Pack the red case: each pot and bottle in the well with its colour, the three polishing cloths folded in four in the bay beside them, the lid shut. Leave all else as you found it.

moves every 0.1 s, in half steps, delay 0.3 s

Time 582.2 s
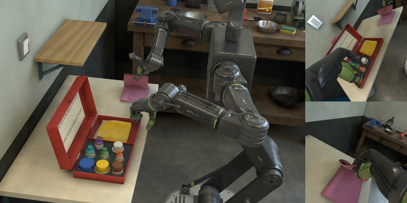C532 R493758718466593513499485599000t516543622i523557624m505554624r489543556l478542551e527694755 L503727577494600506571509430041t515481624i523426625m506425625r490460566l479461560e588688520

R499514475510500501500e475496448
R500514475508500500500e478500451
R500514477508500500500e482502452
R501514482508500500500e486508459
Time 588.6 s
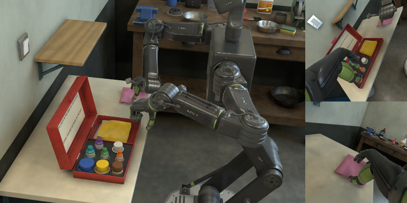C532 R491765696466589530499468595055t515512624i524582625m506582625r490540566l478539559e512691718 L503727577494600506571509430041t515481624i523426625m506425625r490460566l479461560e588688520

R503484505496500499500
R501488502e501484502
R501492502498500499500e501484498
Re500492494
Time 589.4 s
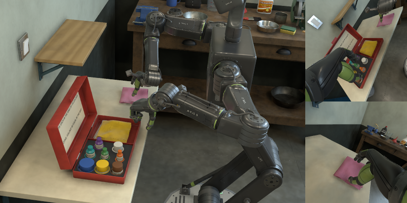C532 R491760696466590526499472596060t515509624i524584625m507585625r490540566l478539559e513684721 L503727577494600506571509430041t515481624i523426625m506425625r490460566l479461560e588688520

R503500511498500501500t500494500i500506500m500505500
R503500519m500505500
R501502525t500495500i500505500m500505500
R502504532498500499500t500496500i500504500m500504500
R503504536496500499500t500494500i500505500m500505500
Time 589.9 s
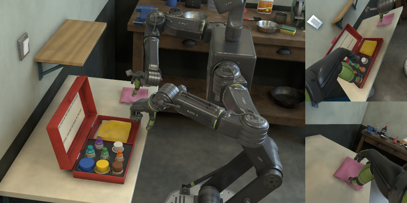C532 R491760697466591526499472596063t515508624i524586626m507586625r490540566l478539559e513684722 L503727577494600506571509430041t515481624i523426625m506425625r490460566l479461560e588688520

R504502540496500501500i500504500m500504500
R504504538496500501500t500495500i500505500m500506500
R504504538t500496500i500504500
R502504538496500499500t500495500i499505500m500506500
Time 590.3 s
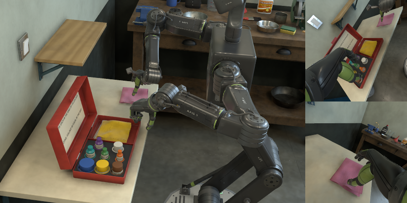C532 R491761703466591524499474597078t515500624i524593626m507593625r490540566l478539559e514683728 L503727577494600506571509430041t515481624i523426625m506425625r490460566l479461560e588688520

R502502538t500496500
R504502540496500501500t500496499i500504499m500505500
R504504540
R502506538498500501500
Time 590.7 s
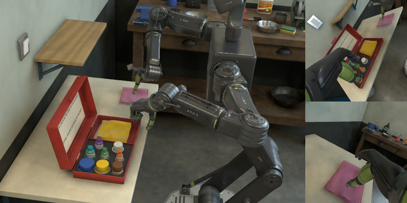C532 R491762711466592521499477597091t515494624i524600626m507600625r490540566l478539559e517682735 L503727577494600506571509430041t515481624i523426625m506425625r490460566l479461560e588688520

R503508534498500499500
R502508530496500499500
R503512526
R502514521
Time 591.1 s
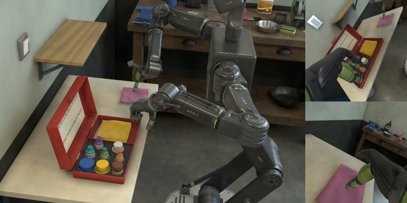C532 R491764719466592519499480598096t515490624i524604625m507604625r490540566l478539559e520681743 L503727577494600506571509430041t515481624i523426625m506425625r490460566l479461560e588688520

R504518516498500501500
R503518513
R505516512
R504514509
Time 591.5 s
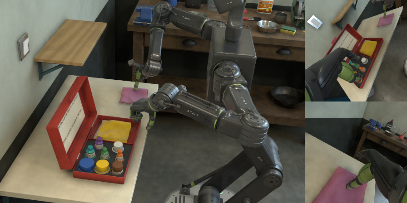C532 R492767725466593517499481598096t515490623i524604625m507605625r490540566l478539559e522681747 L503727577494600506571509430041t515481624i523426625m506425625r490460566l479461560e588688520

R503512505
R501510502
R501508502
R503508503
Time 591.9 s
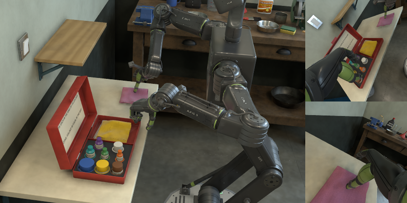C532 R492770726466593516499482598096t515490623i524604625m507605625r490540566l478539559e523684748 L503727577494600506571509430041t515481624i523426625m506425625r490460566l479461560e588688520

R503508503
R501506502
hold
R502502501
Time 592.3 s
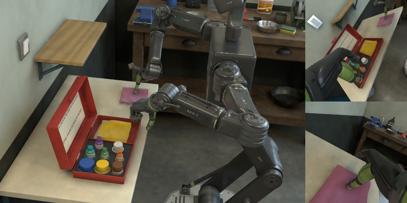C532 R492773727466593516499482598096t515490623i524604625m507605625r490540566l478539559e523685748 L503727577494600506571509430041t515481624i523426625m506425625r490460566l479461560e588688520

hold
hold
R503500505
R502500509
R503502513498500499500
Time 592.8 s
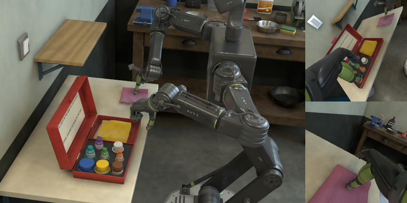C532 R492774727466593516499483598096t515490624i524604625m507605625r490540566l478539559e522686748 L503727577494600506571509430041t515481624i523426625m506425625r490460566l479461560e588688520

R504502516
R505500520t500501500
R504500522500500500500e513506520
R504500524t499502500e517508528
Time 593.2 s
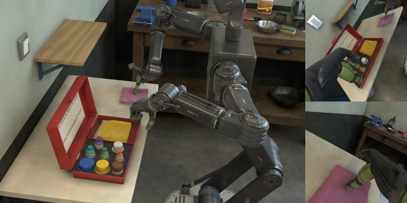C532 R492774728466593515499483599096t515488623i524604625m507605625r490540566l478539559e523686749 L503727577494600506571509430041t515481624i523426625m506425625r490460566l479461560e588688520

R504500524498500499500t499502500e519510528
R504500524t498503500e520512526
R504502524t499503500e520512526
R505500520499500502500t499503500e518508524
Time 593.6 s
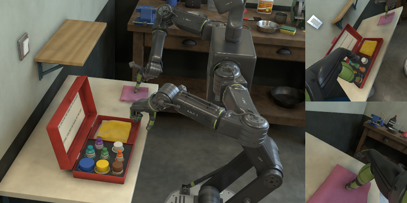C532 R493774733466593514499485599096t516489623i524604625m507605625r490540566l478539559e526686754 L503726577494600506571509430041t515481624i523426625m506425625r490460566l479461560e588688520

R505500520t499504501e516510519
R503500513500500500500
R502500509t499502501
R501500504
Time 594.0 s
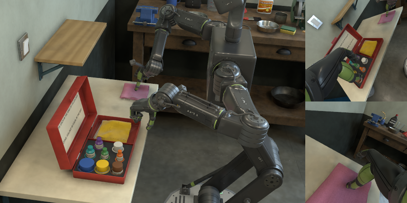C532 R493774736466593513499486599096t515492623i524604625m507605625r490540566l478539559e531688759 L503726577494600506571509430041t515481624i523426625m506425625r490460566l479461560e588689520

hold
R501500502500500500500
hold
hold
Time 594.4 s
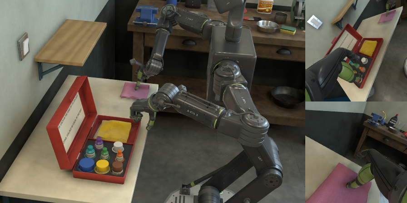C532 R493774738466593513499486599096t515492624i524604625m507605625r490540566l478539559e532689761 L503727577494600506571509430041t515481624i523426625m506425625r490460566l479461560e588688520

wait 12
Rt500501500
hold
hold
hold
hold
Rt499501500
hold
hold
hold
hold
hold
hold
hold
hold
R501500504498500499500
R502502507496500501500
R503504511494500500500
R505504514490500499500e526510526
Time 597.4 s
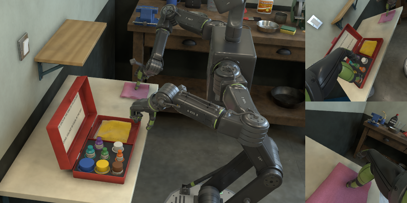C532 R493774738466593513499486599096t516493624i524604625m507605625r490540566l478539559e532689762 L503727577494600506571509430041t515481624i523426625m506425625r490460566l479461560e588688520

R504506518487500501500e534512534
R504508522485500500500e537510533
R504508522485500500500e538508529
R504508522485500500500e543512532
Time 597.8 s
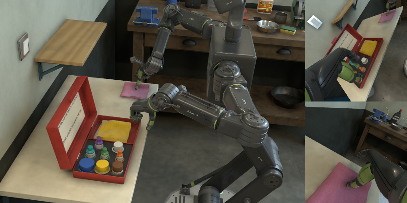C532 R493775739466594508499492600096t516493624i524604625m507605625r490540566l478539559e536689765 L503727577494600506571509430041t515481624i523426625m506425625r490460566l479461560e588688520

R503508519484500500500e544514530
R502510521484500500500t498501500
R503508519484500500500
R503508519484500500500
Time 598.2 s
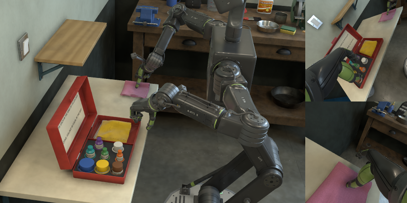C532 R494777744466594495499504600096t516493624i524604625m507605625r490540566l478539559e544691772 L503726577494600506571509430041t515481624i523426625m506425625r490460566l479461560e588688520

R504510518481500501500
R504512516479500501500
R503512513477500500500
R503512513477500500500
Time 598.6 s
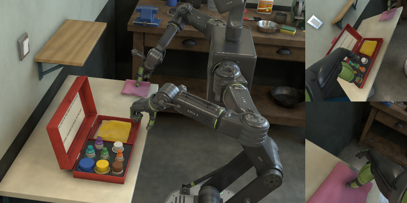C532 R494779747466593483499518598096t516493623i524604625m507605625r490540566l478539559e553692777 L504727577494600506571509430041t515481624i523426625m506425625r490460566l479461560e588688520

R503514513477500500500t498502500
R503514513478500498500
R505514514478500498500
R505514514477500500500
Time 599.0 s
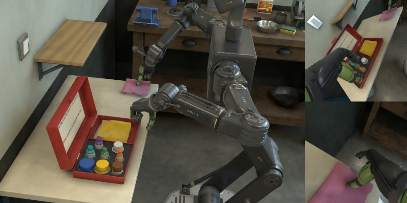C532 R494781748466589469499533595096t516492623i524604625m507605625r490540566l478539559e561692781 L504727577494600506571509430041t515481624i523426625m506425625r490460566l479461560e588688520

R503514511477500500500
R504514509477500500500
R504514509477500500500
R504514507476500498500
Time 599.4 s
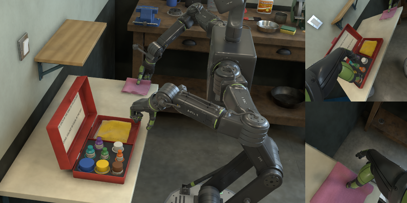C532 R495783750466581452499551586096t516492623i524604625m507605625r490540566l478539559e567693784 L504727577494600506571509430041t515481624i523426625m506425625r490460566l479461560e588688520

R503514505476500498500t498503501
R503514503475500500500
R503512503475498500500t498504501
R503512503475498500500
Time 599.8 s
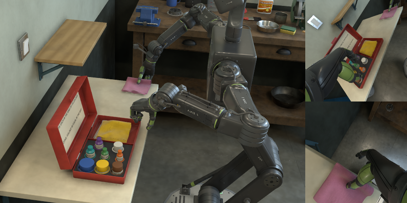C532 R495786751466571438500566575096t515491623i524604625m507605625r490540566l478539559e571694785 L504726577494600506571509430041t515481624i523426625m506425625r490460566l479461560e588688520

R501512502475500500500
R501512502477500500500
R501510502479500501500
R503510503482500499500
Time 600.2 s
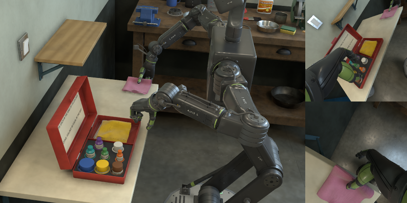C532 R495788751467558426500579562096t514489623i524604625m507605625r490540566l478539559e572695785 L504726577494600506571509430041t515481624i523426625m506425625r490460566l479461560e588688520

R502508501488500499500
R502506501492498500500
Rt500505501
hold
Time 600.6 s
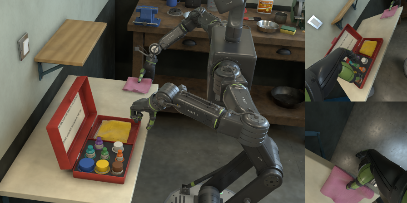C532 R495789752466546418500587549096t514489623i524604625m507605625r490540566l478539559e572698785 L504726577494600506571509430041t515481624i523426625m506425625r490460566l479461560e588688520

hold
Rt500505501
hold
Rt500505501
hold
hold
Rt501505501
hold
hold
hold
hold
hold
hold
hold
Rt500505501
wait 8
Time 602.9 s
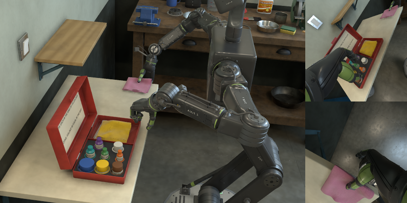C532 R495789752467544416499588547096t515489623i524604625m507605625r490540566l478539559e572699784 L504726577494600506571509430041t515481624i523426625m506425625r490460566l479461560e588688520

hold
hold
hold
hold
Rt499505501
hold
hold
hold
hold
hold
hold
hold
hold
Rt500505501
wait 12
R502502501
R501502502
R503500505
R502500507502500499500
R502500507
R502500507
R502500507502500499500
hold
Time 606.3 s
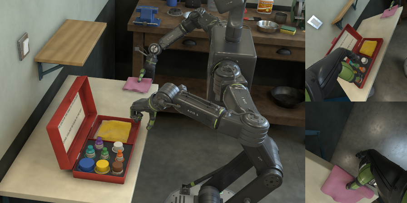C532 R495789753466544417499588547096t515489622i524604625m507605625r490540566l478539559e572699784 L504726577494600506571509430041t515481624i523426625m506425625r490460566l479461560e588688520

R501502502502500501500
R502502501t499505501
hold
hold
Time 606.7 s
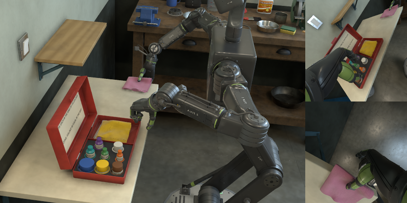C532 R495789754466545417500588548096t515489622i524604625m507605625r490540566l478539559e573699785 L504726577494600506571509430041t515481624i523426625m506425625r490460566l479461560e588688520

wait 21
Rt498505501
hold
hold
hold
hold
hold
hold
Rt499505501
hold
hold
hold
hold
R502500499t499506501i500499500m500499500
R502496499t499507502i500499501m500498500
R503492497498498499500
R501490496494500498500i500498501m500498500
R501486496494500498500
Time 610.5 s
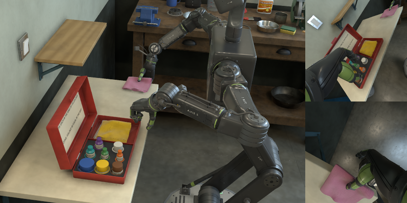C532 R495789754466545417499588548096t515489622i524604625m507605625r490540566l478539559e573699785 L504726577494600506571509430041t515481624i523426625m506425625r490460566l479461560e588688520

R501482496494500500500t499503501i500497500m500497500
R501480496492500500500t501506501i500499500
R501482496492500500500t501501500i500499499m500496500
R501486496491500502500t501502500i500499500m500498500
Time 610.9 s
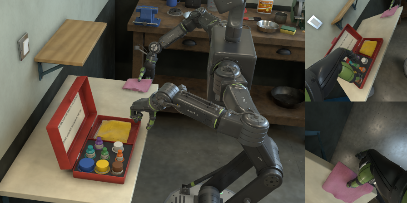C532 R496787754466543416500589545092t514495624i524602626m507602625r490540566l478539559e574699785 L504726577494600506571509430041t515481624i523426625m506425625r490460566l479461560e588688520

R502490499491502502500t500507501i500496501m500496501r500500498l501500498
R504492499492502500500t500501500i500499500m500499500r499500500l501500500
R504494499490504499500t500504500i500497500m500497500r500500499
R502494499489504501500t500499499m500496499r500500501
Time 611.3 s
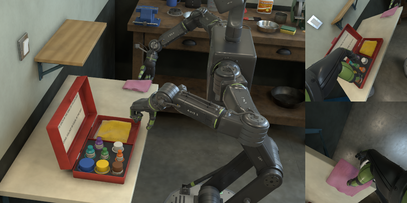C532 R495784753466538414500591540086t515498625i524600625m507599625r490540566l478539559e575699785 L504726577494600506571509430041t515481624i523426625m506425625r490460566l479461560e588688520

R502494499489504501500t500501499i500496500m500495500l500500501
R504494499492502500500t500501499m500495500
R504494501492502500500t500504500i500497500m500495501
R504494501489504501500i500497500m500496500
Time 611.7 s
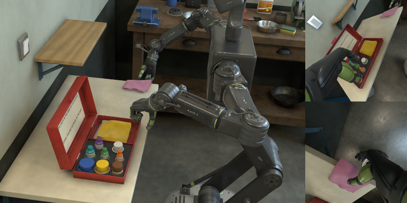C532 R496782753464531412500594533078t515502625i524596626m507595625r490540565l479539559e576699785 L504726577494600506571509430041t515481624i523426625m506425625r490460566l479461560e588688520

R504494499489504501500t500505500i500497500m500495500
R502494499490504499500i500497500
R502496499492504500500t500504500i500492500m500495500
R502496499492502500500t500504500i500497500
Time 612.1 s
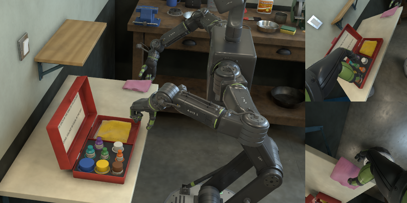C532 R496781753462524411501597526070t515505624i524592626m506588626r490540566l479539560e577700785 L504726577494600506571509430041t515481624i523426625m506425625r490460566l479461560e588688520

R504494499494502500500t500505500i500497500m500495500
R502494499496502501500i500497500m500497500
R502496499t500504500m500496500
R501496498t500504500i500496500m500497500
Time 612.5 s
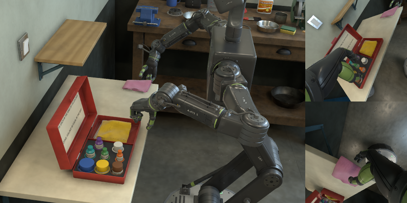C532 R497780752459519411501598520060t515509624i524586626m506583625r490540566l479539560e577701785 L504726577494600506571509430041t515481624i523426625m506425625r490460566l479461560e588688520

R501494498t500504500i500496500m500495500
R501494498t500504500i500496500
R502496499t500504500i500495500m500496500
R503496497i500495500m500497500
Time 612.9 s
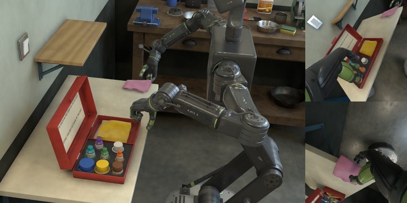C532 R497779752459517411501598518050t515515624i524582626m506578625r490540566l479539560e578700785 L504726577494600506571509430041t515481624i523426625m506425625r490460566l479461560e588688520

R501496496t500499500i500497500m500499500
R501496498t500505499i500497499m500497499r500500499l500500499
R501496498t500502500i500497500m500499500r499500500l500499500
R501496498t500505499i500496499m500497499l500500499
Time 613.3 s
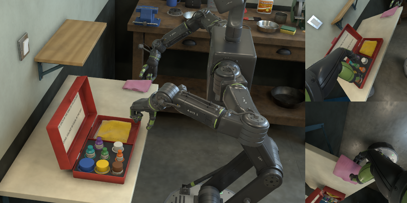C532 R497779752459517411501598518041t515519624i524577626m506574625r490540566l479539560e578700786 L504726577494600506571509430041t515481624i523426625m506425625r490460566l479461560e588688520

Rt500498500i501500500m500501500r500500501l500500501
Rt500499500i500501500
Ri500501501
hold
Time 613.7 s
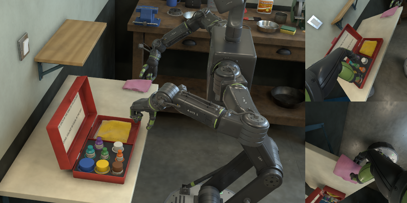C532 R497778752459517411501598518034t515522624i524572625m506571625r490540566l479539559e579700786 L504726577494600506571509430041t515481624i523426625m506425625r490460566l479461560e588688520

Ri500499500
hold
hold
R501498498
hold
R501498498
R501498498
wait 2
Rt500501500i500498500m500499500l500500499
Rt500507499i500495499m500497499r500500498l501500498
